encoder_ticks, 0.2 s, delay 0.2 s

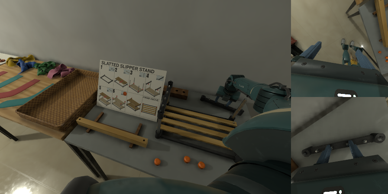R joints 49 63 -64 28 -94 55 -156, 406 -731 840, 13 -21 -97, -87 -50 0, 57. L joints 117 68 -102 112 -76 98 -136, 400 318 1144, 0 0 -100, 0 -100 0, 110. Torso joints 473. Base. Camera 105 -36 1407, 67 -32 -67, -43 -90 0
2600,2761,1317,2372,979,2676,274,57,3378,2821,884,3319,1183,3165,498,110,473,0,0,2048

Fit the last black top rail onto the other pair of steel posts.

2610,2820,1310,2465,963,2713,338,46,3378,2821,884,3319,1183,3164,497,110,473,0,0,2048
